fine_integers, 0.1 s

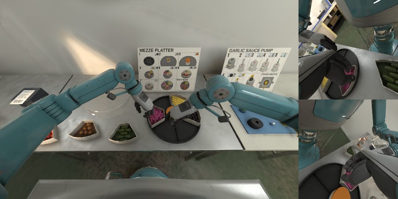R 357 -120 144, 11 -2 -99, -17 98 -4, 16, tips 15 31 124, 24 62 125, 6 62 125. L 403 32 137, 8 15 -99, 43 89 17, 16, tips 15 -31 124, 24 -63 125, 7 -62 125. Base. Head 0 52. Camera 148 0 566, 62 0 -78, 0 -100 0
35733,-12048,14388,-2671,30188,-417,1584,1461,3130,12373,2355,6229,12524,634,6199,12472,40343,3243,13666,6930,30046,2557,1599,1502,-3130,12418,2380,-6253,12513,668,-6207,12528,0,0,0,-2,9007

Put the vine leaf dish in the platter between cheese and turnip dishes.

34964,-9216,13891,-4998,29698,-306,1608,1453,3111,12376,2354,6236,12523,637,6204,12472,40290,6532,14061,4448,30718,2331,1616,1507,-3142,12418,2384,-6260,12512,667,-6227,12537,-3,4,-1,12,9015
